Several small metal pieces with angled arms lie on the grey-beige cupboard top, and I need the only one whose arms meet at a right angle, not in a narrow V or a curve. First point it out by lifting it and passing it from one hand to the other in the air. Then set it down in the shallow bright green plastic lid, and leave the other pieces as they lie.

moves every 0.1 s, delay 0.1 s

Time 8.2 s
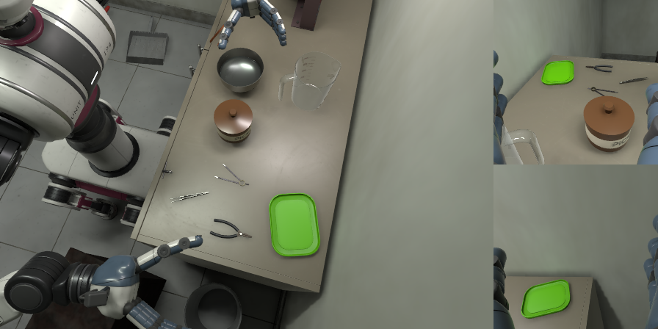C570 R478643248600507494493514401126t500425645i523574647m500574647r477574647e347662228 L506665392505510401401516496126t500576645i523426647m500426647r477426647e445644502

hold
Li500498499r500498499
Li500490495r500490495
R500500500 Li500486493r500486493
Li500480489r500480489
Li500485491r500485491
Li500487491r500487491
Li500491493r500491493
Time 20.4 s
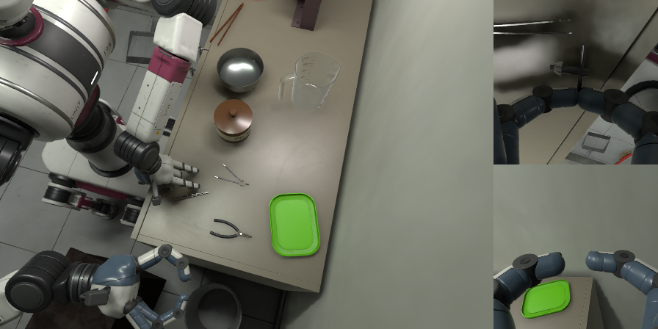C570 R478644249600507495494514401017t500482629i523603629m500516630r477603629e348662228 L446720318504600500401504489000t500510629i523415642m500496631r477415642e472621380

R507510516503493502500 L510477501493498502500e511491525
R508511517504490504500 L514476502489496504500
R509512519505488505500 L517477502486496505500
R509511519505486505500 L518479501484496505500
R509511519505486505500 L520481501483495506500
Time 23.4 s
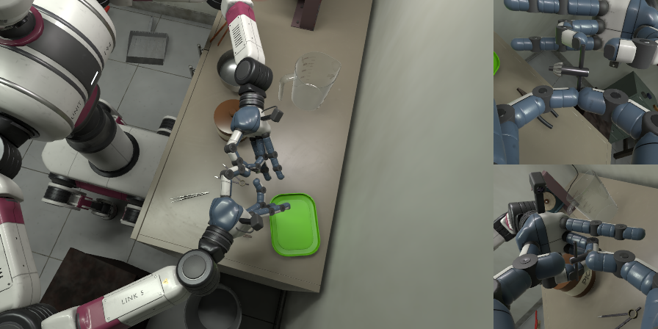C570 R505672306545517587564562455017t500482629i523603629m500516630r477603629e403662230 L502680312492517402422438495000t500510629i523415642m500496630r477415642e487674446

hold
R502501504
R504502508
R506502511e508507504
R506503510e508509505
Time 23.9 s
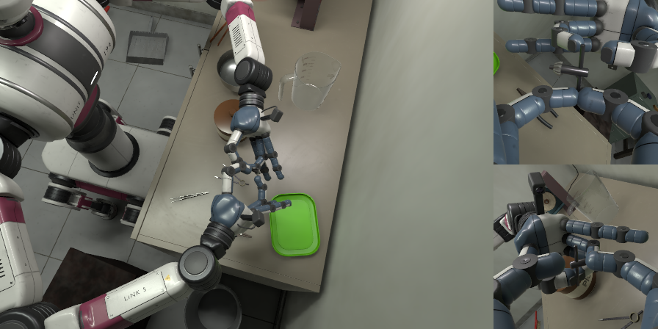C570 R507673309545517588564562455017t500482629i523603629m500516630r477603629e406663231 L502680312492517402422438495000t500510629i523415642m500495631r477415642e487674446

R505502508e507507504
R503501506e505505503
Re502504502
hold
hold
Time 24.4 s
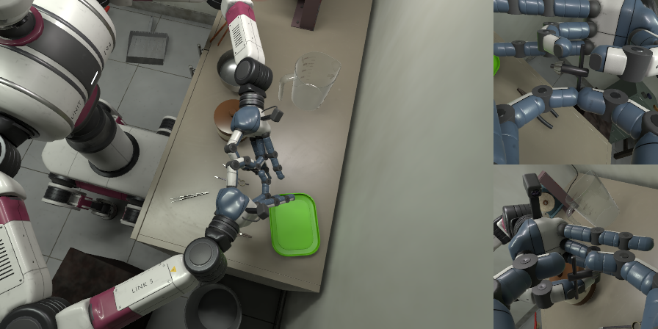C570 R508674311545517588564562455017t500482629i523603629m500516630r477603629e407666232 L502680312492517402422438495000t500510629i523414642m500495631r477414642e487674446

R500500501t500503499m500498500
Rt500505499m500495500
Rt500505500
Rt500504500m500495500
Rt500503500m500495500
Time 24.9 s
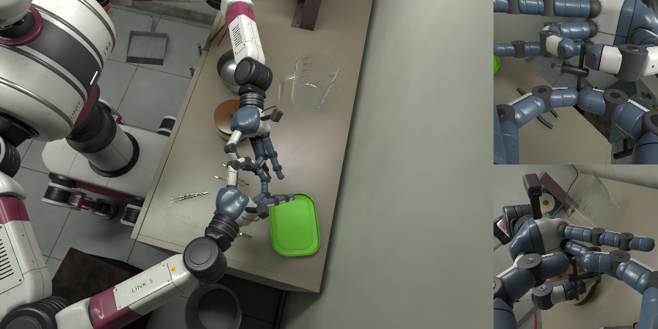C570 R508674312545517587564562455006t500487629i523603629m500511631r477603629e408666232 L502680312492517402422438495000t500510629i523414642m500495631r477414642e486674446

Rt500503500m500495500
Rt500504500m500495500
Rt500504500m500496500
Rt500500499i500499501m500499499r500499501
Rt500501498i500497503m500496497r500497503
Ri500494505r500494505
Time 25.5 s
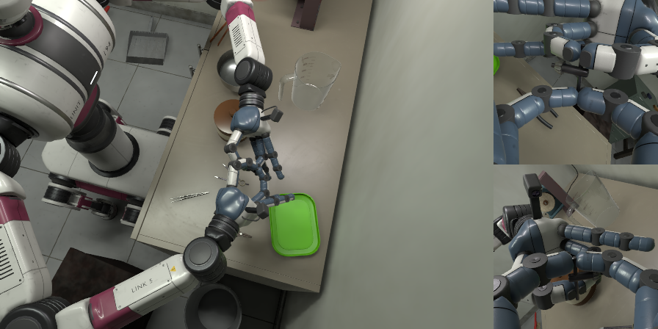C570 R508674312545517587564562455001t500489629i523603629m500507631r477603629e408666232 L502680312492517402422438495000t500510629i523414642m500495631r477414642e486674446

Rt500503498i500493506m500495497r500493506
Ri500494505r500494505
Ri500494505r500494505
Ri500496503r500496503
Rt500502499
